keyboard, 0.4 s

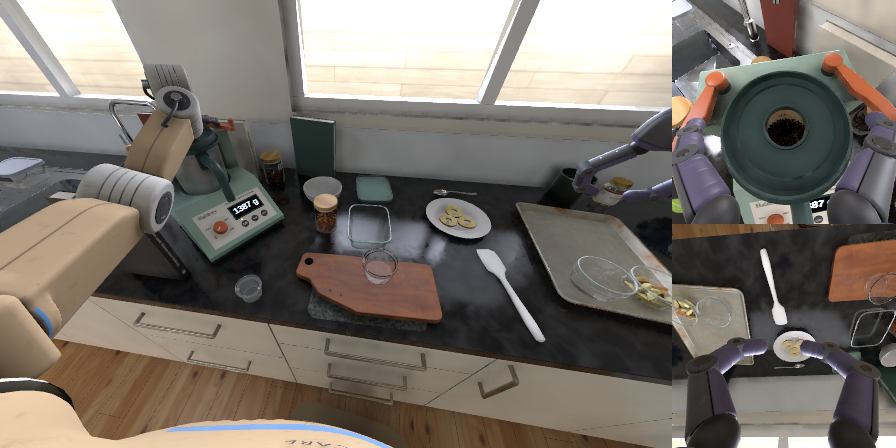R 427 214 288, 4 98 17, -97 0 25, 34, tips 0 -26 130, 0 25 130. L -445 255 656, -48 65 59, 78 0 63, 126, tips 0 96 131, 0 -96 133. Base. Head 14 43. Camera 559, 0 69 73, 100 0 0

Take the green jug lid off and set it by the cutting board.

L> a1 f10
